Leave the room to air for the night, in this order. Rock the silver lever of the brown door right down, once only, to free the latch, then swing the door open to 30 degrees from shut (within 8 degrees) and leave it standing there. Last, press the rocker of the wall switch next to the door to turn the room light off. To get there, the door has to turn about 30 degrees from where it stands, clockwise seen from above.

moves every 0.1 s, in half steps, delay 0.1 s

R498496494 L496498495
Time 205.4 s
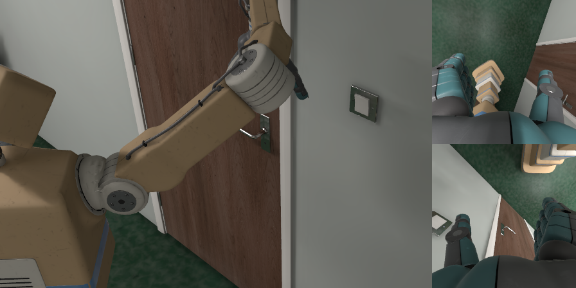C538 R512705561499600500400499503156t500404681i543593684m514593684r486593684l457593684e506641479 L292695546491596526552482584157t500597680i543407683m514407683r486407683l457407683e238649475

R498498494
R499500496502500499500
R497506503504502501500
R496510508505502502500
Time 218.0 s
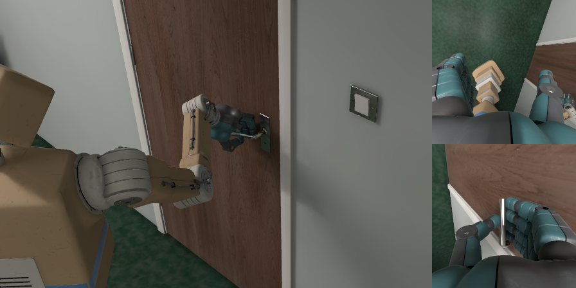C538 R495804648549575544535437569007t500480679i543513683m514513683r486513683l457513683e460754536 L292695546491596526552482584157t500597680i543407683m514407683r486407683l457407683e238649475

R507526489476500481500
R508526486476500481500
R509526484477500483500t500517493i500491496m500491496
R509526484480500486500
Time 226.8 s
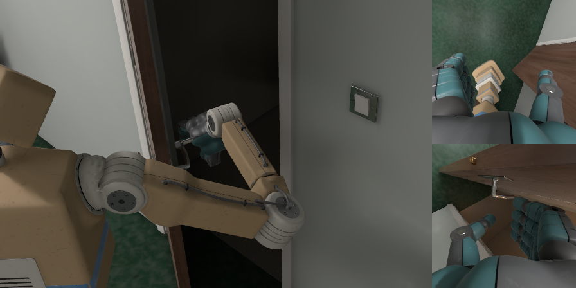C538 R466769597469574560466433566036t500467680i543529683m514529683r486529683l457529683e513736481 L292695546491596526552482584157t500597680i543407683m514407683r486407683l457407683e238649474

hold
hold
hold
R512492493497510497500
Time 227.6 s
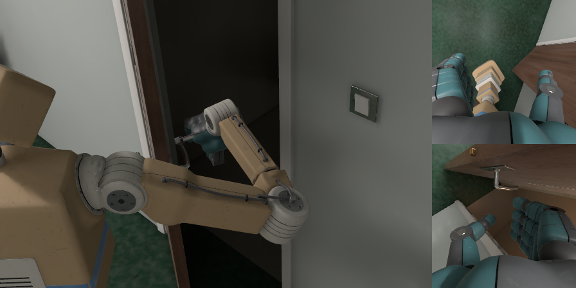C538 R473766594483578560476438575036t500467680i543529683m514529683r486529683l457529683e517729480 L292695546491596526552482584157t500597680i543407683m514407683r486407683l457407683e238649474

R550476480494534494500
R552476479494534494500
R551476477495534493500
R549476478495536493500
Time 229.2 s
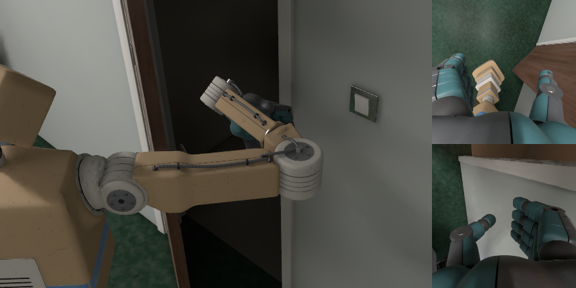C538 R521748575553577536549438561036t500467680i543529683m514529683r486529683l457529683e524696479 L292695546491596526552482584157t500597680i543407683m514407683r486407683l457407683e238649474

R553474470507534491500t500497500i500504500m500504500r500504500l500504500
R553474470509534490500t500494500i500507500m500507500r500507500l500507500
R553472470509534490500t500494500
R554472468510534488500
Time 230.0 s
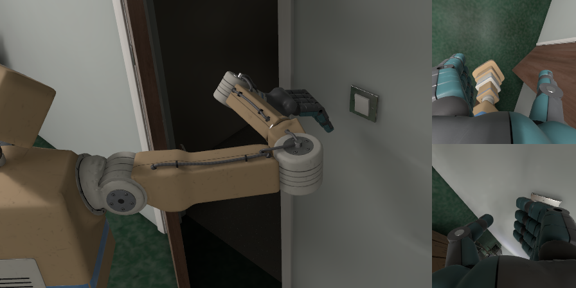C538 R546738564577562512559422521049t500461680i543536683m514536683r486536683l457536683e524694478 L292695546491596526552482584157t500597680i543407683m514407683r486407683l457407683e238649474

R549474470510526486500
R545476471510522486500
R540478475508520486500
R534480477507518489500
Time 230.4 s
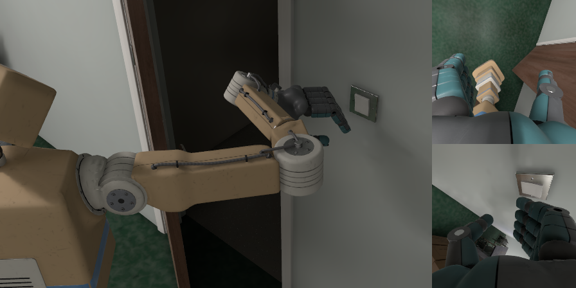C538 R556734558584554502554416505049t500461680i543536683m514536683r486536683l457536683e524694478 L292695546491596526552482584157t500597680i543407683m514407683r486407683l457407683e238649475

R527482482507514491500
R516488486504508494500
hold
hold
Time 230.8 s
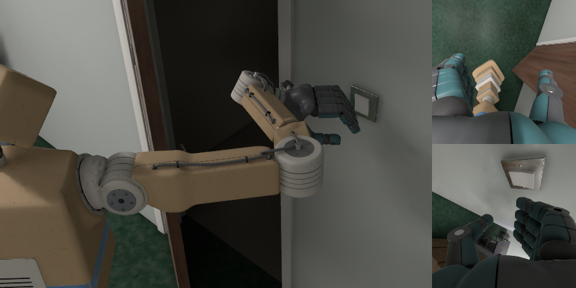C538 R560732556586550498550414499049t500461680i543536683m514536683r486536683l457536683e524694478 L293695546491596526552482584157t500597680i543407683m514407683r486407683l457407683e238649475

hold
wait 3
R496494495
hold
hold
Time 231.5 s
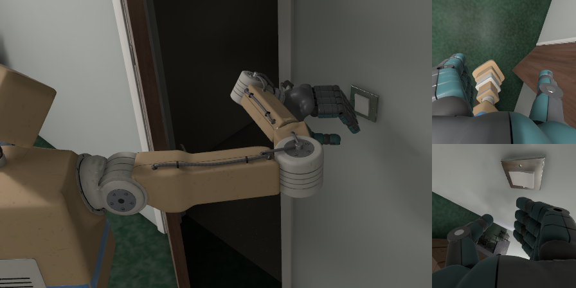C538 R560732556586550498550414499049t500461680i543536683m514536683r486536683l457536683e524694478 L293695546491596526552482584157t500597680i543407683m514407683r486407683l457407683e238649475

hold
R508496504
R515496512
R517496513
R517496513
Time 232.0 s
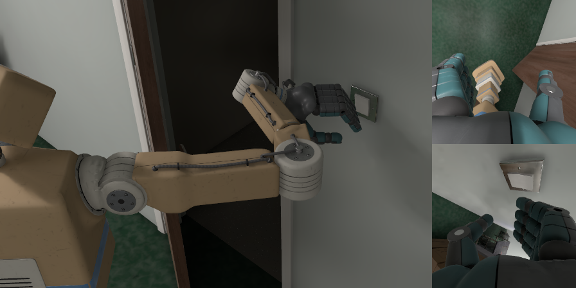C538 R563732558586551498551414499049t500461680i543536683m514536683r486536683l457536683e524700480 L292695546491596526552482584157t500597680i543407683m514407683r486407683l457407683e238649474

R515496512
R513496512
R513494512
R512494510
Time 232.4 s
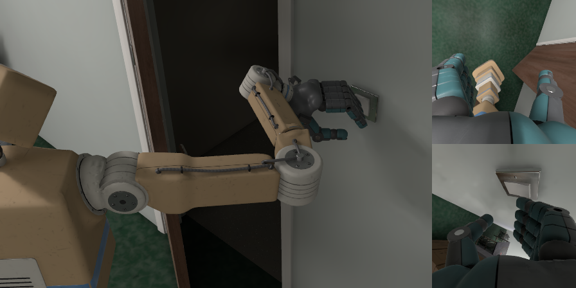C538 R566732562586551497551414499049t500461680i543536683m514536683r486536683l457536683e523706483 L293695546491596526552482584157t500597680i543407683m514407683r486407683l457407683e238649475

R508496504
hold
hold
hold
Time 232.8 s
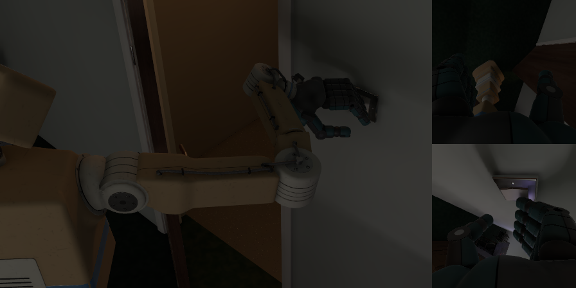C538 R568732563586550498550414499049t500461680i543536683m514536683r486536683l457536683e523707483 L292695546491596526552482584157t500597680i543407683m514407683r486407683l457407683e238649475

R477500477
R454504455t500497500i500504500m500503500r500503500l500503500
R444510446t500491500i500509500m500509500r500509500l500509500
R447518447t500486500i500514500m500514500r500514500l500514500
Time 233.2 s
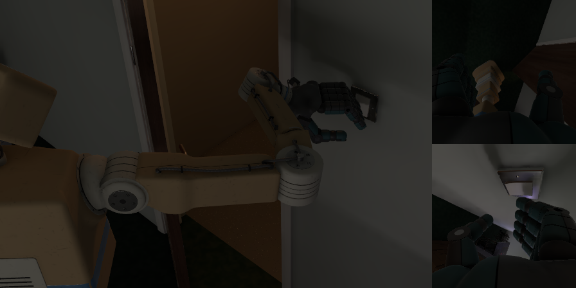C538 R562734558587550498550413499051t500460680i543537683m514537683r486537683l457537683e524698478 L293695546491596526552482584157t500597680i543407683m514407683r486407683l457407683e238649475

R453522453t500482500i500517500m500517500r500517500l500517500
R460524461t500480500i500519500m500519500r500519500l500519500
R467526467t500479500i500519500m500519500r500519500l500519500
R473524472t500478500i500519500m500519500r500519500l500519500
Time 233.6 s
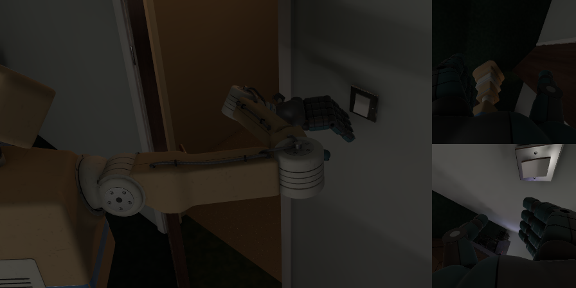C538 R553739549587550498550413499087t500443681i543557683m514557683r486557683l457557683e524693474 L292695546491596526552482584157t500597680i543407683m514407683r486407683l457407683e238649474

R484512480t500479500i500516500m500516500r500516500l500516500
Rt500478499i500519500m500519500r500519500l500519500
Rt500478500i500514501m500514501r500514501l500514501
Ri500519500m500519500r500519500l500519500
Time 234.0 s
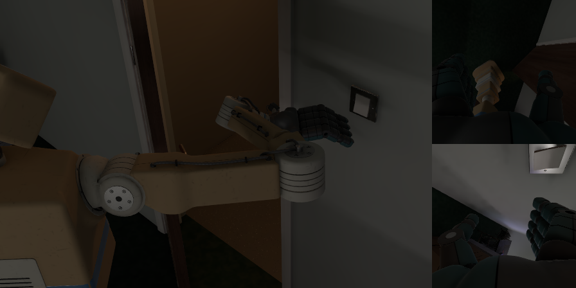C538 R550742546587550498550413499131t500421681i543578684m514578684r486578684l457578684e524693473 L292695546491596526552482584157t500597680i543407683m514407683r486407683l457407683e238649474

Rt500489501
hold
Rt500495500
Rt500497499
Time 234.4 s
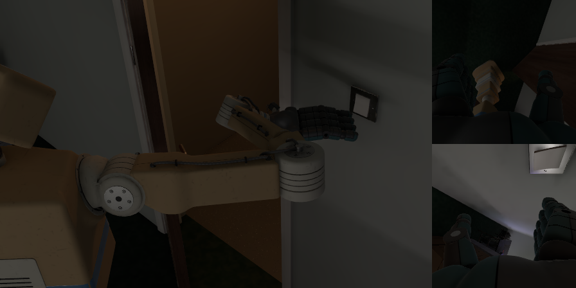C538 R550742546586550498550414499156t500406681i543594684m514594684r486594684l457594684e524693473 L292695546491596526552482584157t500597680i543407683m514407683r486407683l457407683e238649474

hold
hold
hold
hold
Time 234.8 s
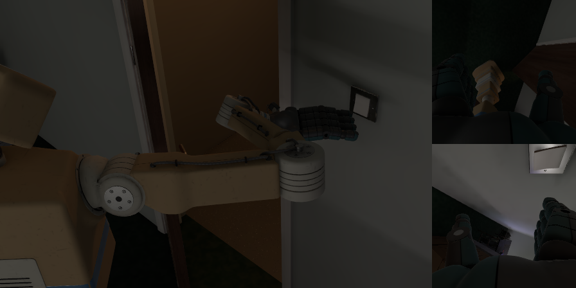C538 R550742546586550498550414499156t500404681i543594684m514594684r486594684l457594684e524693473 L292695546491596526552482584157t500597680i543407683m514407683r486407683l457407683e238649474

hold
hold
hold
hold
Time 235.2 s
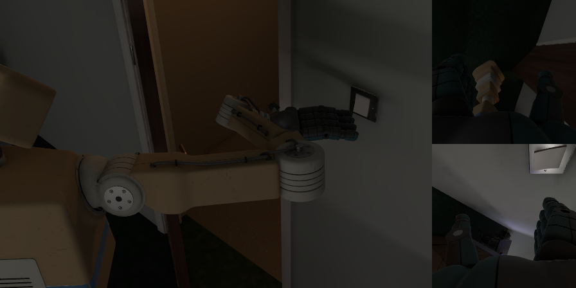C538 R550742546586550498550414499156t500404681i543594684m514594684r486594684l457594684e524693473 L292695546491596526552482584157t500597680i543407683m514407683r486407683l457407683e238649474

done
